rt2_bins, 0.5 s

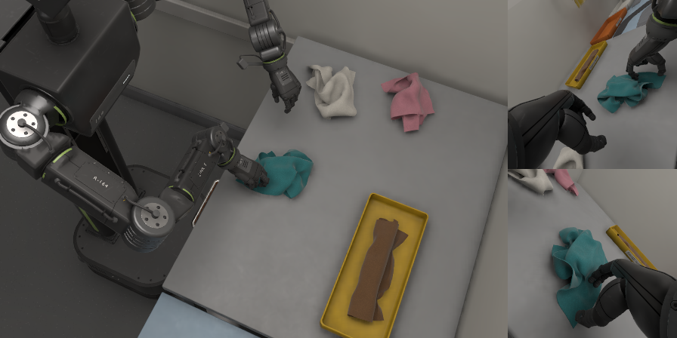R 447 61 870, 0 0 -100, 99 17 0, 48, tips 13 9 104, 20 70 106, 6 70 106, -8 34 55, -18 33 50. L 453 252 976, 0 0 -100, -87 49 0, 18, tips 13 -18 104, 13 -60 105, 5 -36 63, -8 -33 56, -18 -33 50. Base. Camera 737 -531 2172, -20 42 -88, 91 42 -1

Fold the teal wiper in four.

0 128 128 122 128 128 128 103 128 128 128 128 128 128 128 128 128 128 128 128 128 128 128 128 128 128 128 128 128 198 128 128 128 128 128 128 128 128 128 128 128 128 128 128 128 128 128 128
